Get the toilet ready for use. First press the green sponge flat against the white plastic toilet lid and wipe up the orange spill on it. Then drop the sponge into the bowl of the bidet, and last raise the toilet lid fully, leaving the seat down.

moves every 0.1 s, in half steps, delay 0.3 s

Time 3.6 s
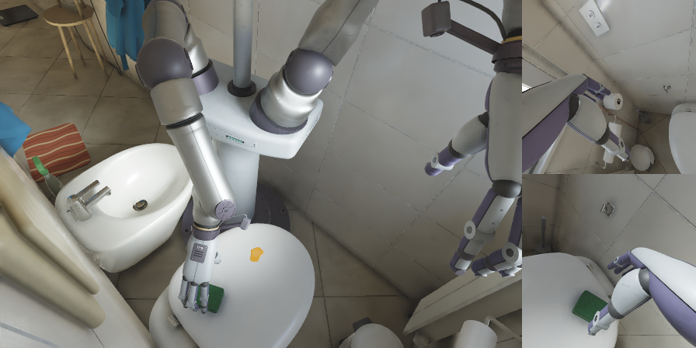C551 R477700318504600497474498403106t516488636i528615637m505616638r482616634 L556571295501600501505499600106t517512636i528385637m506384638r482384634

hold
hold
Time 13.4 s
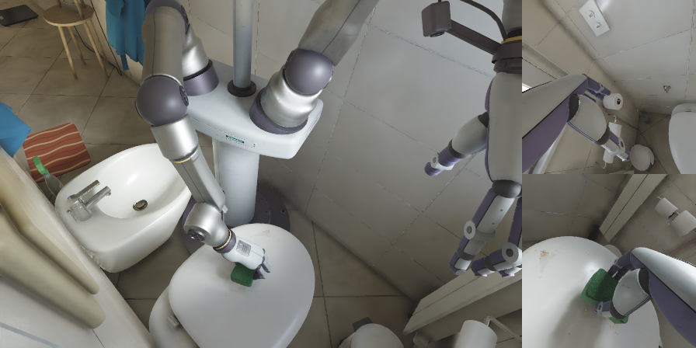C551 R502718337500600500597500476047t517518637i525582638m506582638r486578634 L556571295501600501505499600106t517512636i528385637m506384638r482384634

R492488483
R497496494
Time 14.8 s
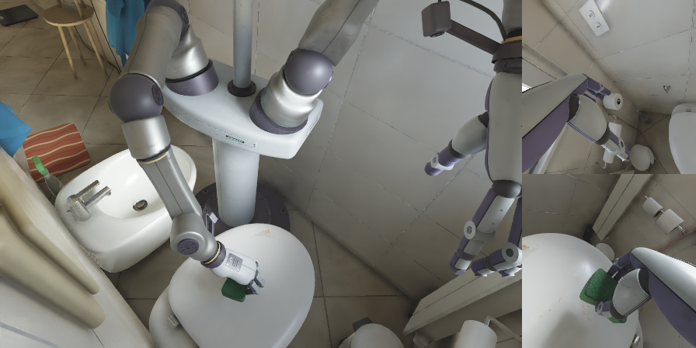C551 R498710325500600500597500476047t517518637i525582638m505582638r486578634 L556571295501600501505499600106t517512636i528385637m506384638r482384634

R533518566500492500500
R539522577500490502500
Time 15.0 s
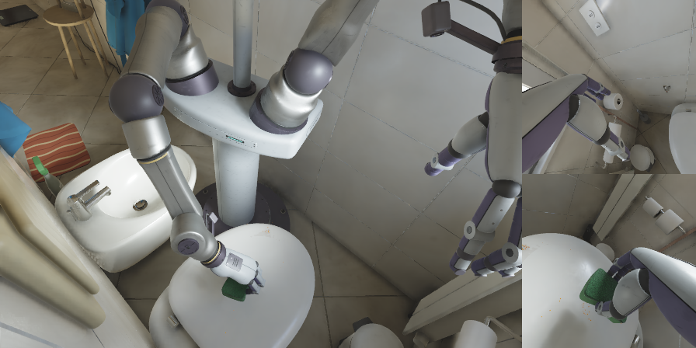C551 R499710327500600500598500478047t517518637i525582638m506582638r486578634 L556571295501600501505499600106t517512636i528385637m505384638r482384634

R543524579500488502500
R543524583500488500500
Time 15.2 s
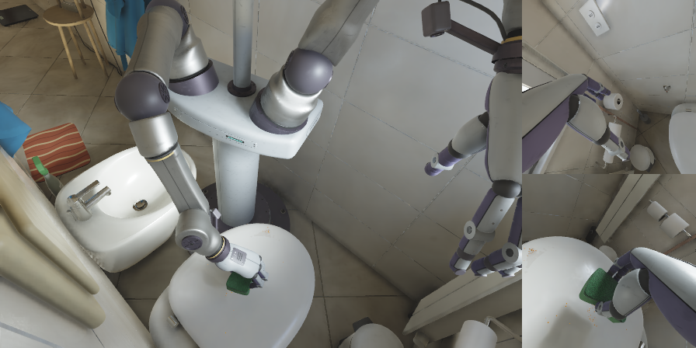C551 R501711331501600500598499479047t517518637i525582638m505582638r486578634 L556571295501600501505499600106t517512636i528385637m506384638r482384634

R543524583500488500500
R543524583500488502500
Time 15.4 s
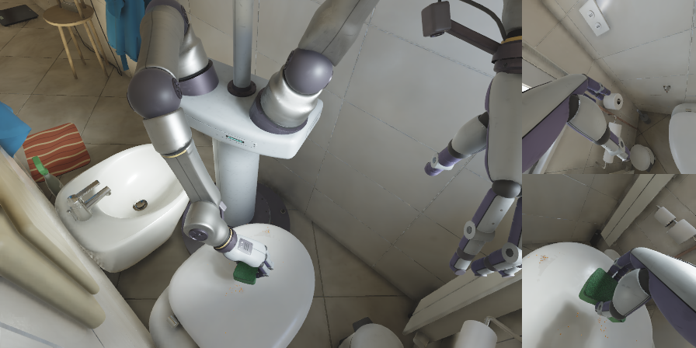C551 R505714340500600500599500483047t517518637i525582638m506582638r486578634 L556571295501600501505499600106t517512636i528385637m506384638r482384634

R543524581502488500500
R541530577502490500500
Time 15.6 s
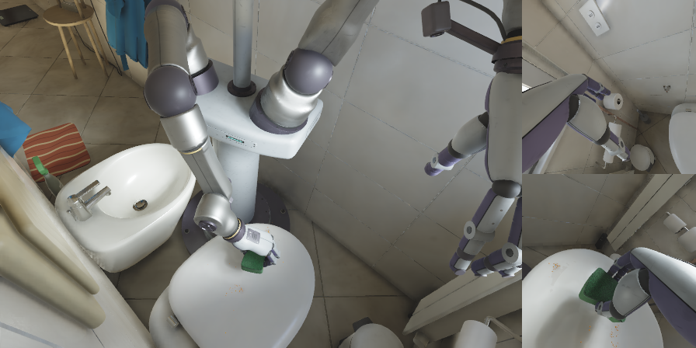C551 R509716349500600500599500488047t517518637i525582638m505582638r486578634 L556571295501600501505499600106t517512636i528385637m505384638r482384634

R536536569500490500500
R523544543
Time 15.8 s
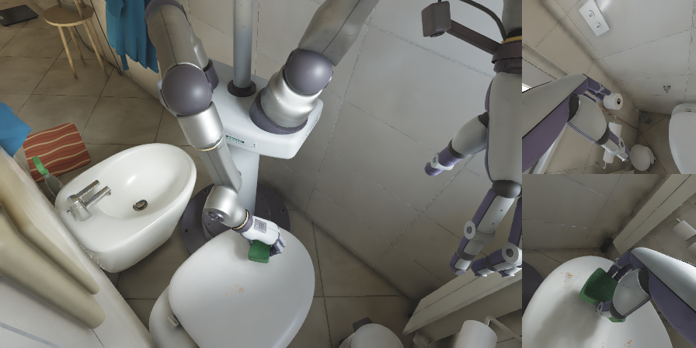C551 R514719358500600500600500492047t517518637i525582638m506582638r486578634 L556571295501600501505499600106t517512636i528385637m506384638r482384634

R506548519
R481534512
